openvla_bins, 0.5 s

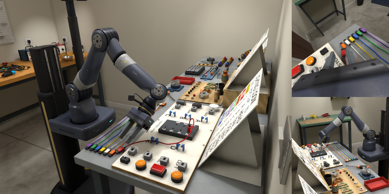R -82 160 833, -60 78 -19, -58 -27 76, 37. Base. Camera 511, -6 -93 -37

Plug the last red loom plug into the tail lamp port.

119 152 135 133 125 119 49 128 128 128
